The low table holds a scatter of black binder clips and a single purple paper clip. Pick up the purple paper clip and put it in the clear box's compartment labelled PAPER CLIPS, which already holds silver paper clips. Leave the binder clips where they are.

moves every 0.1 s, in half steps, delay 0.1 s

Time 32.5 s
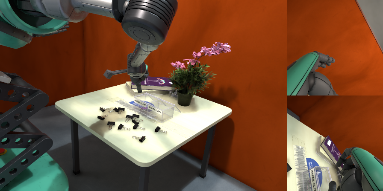C523 R500590486528587540482464591025t516519607i517574608m506543574r491540566l478539560e506511376 L394543565595484473475515404096t515512623i521394624m504394625r487393622l472396602e291528498

R472464463524500477500t500497501i500503500
R479474474518500483500t499493506i499507506
R485486483511500490500t499491512i499508513
R493494493505500496500t499491512
Ri500504506
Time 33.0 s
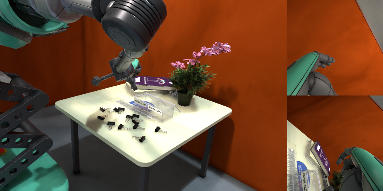C523 R495582479541575553477453585040t515509617i515585619m506543574r491540566l478539560e498512363 L394543565595484473475515404096t515512623i521394624m504394625r487393622l472396602e291528498

Rt499498503i500502502
Rt499500501
Rt501500500
Rt501500500
hold
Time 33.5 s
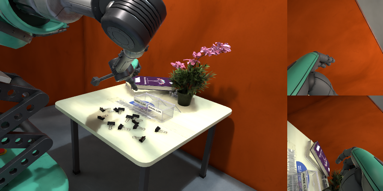C523 R495582479541574553477452585045t515506622i515588622m506543574r491540566l478539560e498512363 L394543565595484473475515404096t515512623i521394624m504394625r487393622l472396602e291528498

Rt499500500
Rt498500500
hold
hold
hold
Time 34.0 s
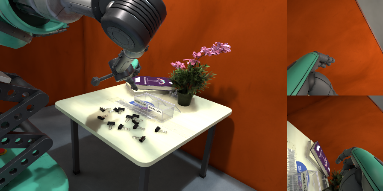C523 R495583479541574553477452585045t514506622i515588622m506543574r491540566l478539560e498512363 L394543565595484473475515404096t515512623i521394624m504394625r487393622l472396602e291528498

hold
hold
hold
hold
hold
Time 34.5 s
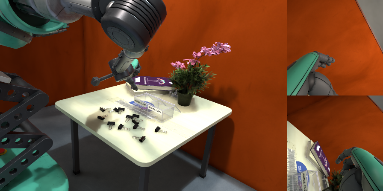C523 R495583479541574553477452585045t514506622i515588622m506543574r491540566l478539560e498512363 L394543565595484473475515404096t515512623i521394624m504394625r487393622l472396602e291528498

done
